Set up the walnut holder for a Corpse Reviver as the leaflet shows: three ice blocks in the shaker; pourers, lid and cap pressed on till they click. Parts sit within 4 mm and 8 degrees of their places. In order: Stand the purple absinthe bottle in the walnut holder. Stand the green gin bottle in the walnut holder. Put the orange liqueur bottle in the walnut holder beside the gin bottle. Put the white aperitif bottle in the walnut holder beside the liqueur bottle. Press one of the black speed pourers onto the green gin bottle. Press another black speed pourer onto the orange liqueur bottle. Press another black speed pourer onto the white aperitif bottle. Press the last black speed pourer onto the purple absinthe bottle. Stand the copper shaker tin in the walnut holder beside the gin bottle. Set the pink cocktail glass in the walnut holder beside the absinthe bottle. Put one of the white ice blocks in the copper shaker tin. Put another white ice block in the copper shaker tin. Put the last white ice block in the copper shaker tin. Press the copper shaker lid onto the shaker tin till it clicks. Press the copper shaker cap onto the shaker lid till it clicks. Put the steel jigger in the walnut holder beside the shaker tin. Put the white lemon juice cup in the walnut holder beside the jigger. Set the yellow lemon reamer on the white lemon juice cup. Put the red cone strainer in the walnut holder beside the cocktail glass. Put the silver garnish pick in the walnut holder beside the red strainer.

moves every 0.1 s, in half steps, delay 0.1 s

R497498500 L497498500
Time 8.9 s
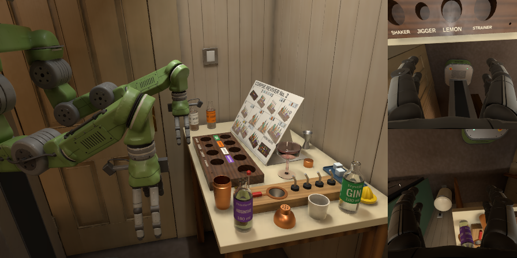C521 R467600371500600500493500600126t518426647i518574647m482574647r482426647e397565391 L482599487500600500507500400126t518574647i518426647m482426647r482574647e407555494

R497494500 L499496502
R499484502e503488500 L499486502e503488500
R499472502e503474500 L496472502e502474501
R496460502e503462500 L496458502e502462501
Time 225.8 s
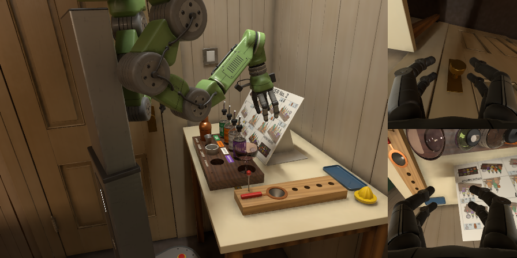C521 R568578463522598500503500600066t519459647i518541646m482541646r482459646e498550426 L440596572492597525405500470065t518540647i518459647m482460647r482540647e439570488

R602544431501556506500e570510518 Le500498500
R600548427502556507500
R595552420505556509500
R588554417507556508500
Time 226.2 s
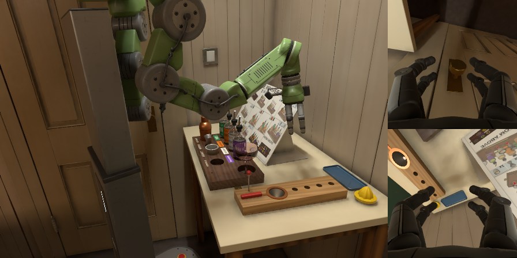C521 R589588449513599493544500590066t519459647i518541646m482541646r482459646e514550428 L440596572492597525405500470065t518540647i518459647m482460647r482540647e439569487

R583556413507556508500
R579558409509556508500
R574558408509550508500
R571560408507542503500
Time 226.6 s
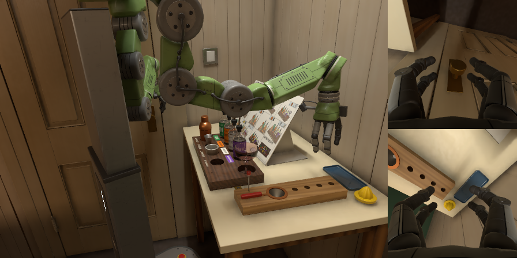C521 R605599432504600495573501569066t519459647i518541646m482541646r482459646e527549426 L440596572492597525405500470065t518540647i518459647m482460647r482540647e439569487

R569560412506530502500
R561556418504520501500
R546542437501512498500
R530528457
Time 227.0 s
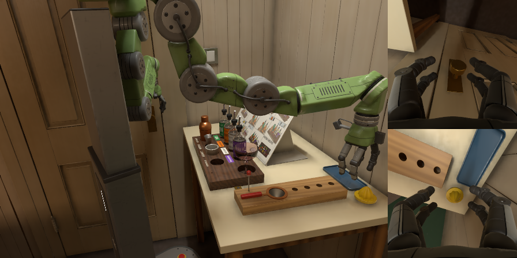C521 R620612412498600500588502548066t519459647i518541646m482541646r482459646e545545417 L440596571492597525405500470065t518540647i518459647m482460647r482540647e439569487

R514512480
R502502494500500497500
hold
hold
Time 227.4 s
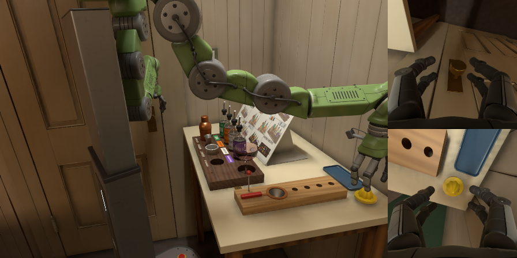C521 R623615408499600500588501547066t519459647i518541646m482541646r482459646e547545415 L440596571492597525405500470065t518540647i518459647m482460647r482540647e439569487

hold
hold
R499512504
R498524506
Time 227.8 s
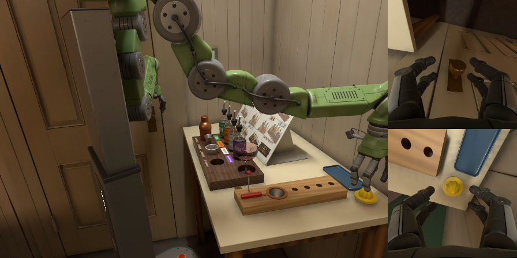C521 R624615408499600500588500547066t519459647i518541646m482541646r482459646e547545415 L440596571492597525405500470065t518540647i518459647m482460647r482540647e439569487

R499536504500500497500
R499542502
R497544500
R497538500t500503500i500497500m500497500r500503500
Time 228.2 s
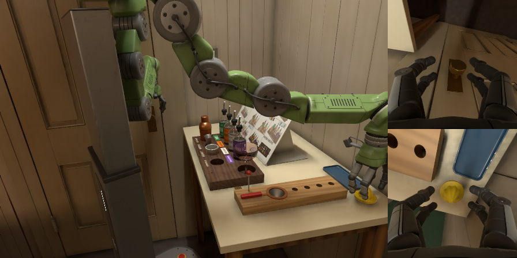C521 R624625409500600500588500547066t519459647i518541646m482541646r482459646e548547416 L440596571492597525405500470065t518540647i518459647m482460647r482540647e439569487

R497528500500500500500t500505500i500495500m500495500r500505500
R500516500t500508500i500492500m500492500r500508500
R497508500t500503500i500499500m500498500r500502500
Rt500505499i500493499m500493499r500507499
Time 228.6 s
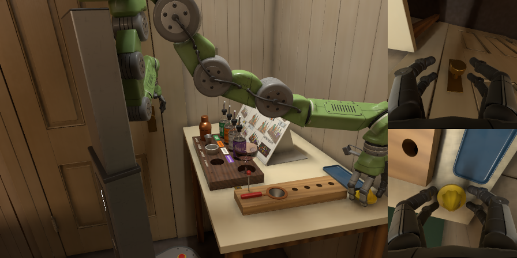C521 R624630409500600500588500547055t519464647i518536646m482536646r482464646e549547416 L440596571492597525405500470065t518540647i518459647m482460647r482540647e439569487

Rt500502500i500498500m500498500r500502500
Rt500505500i500495500m500495500r500505500
Rt500501500i500499500m500499500r500501500
Rt500504499i500493499m500493499r500507499
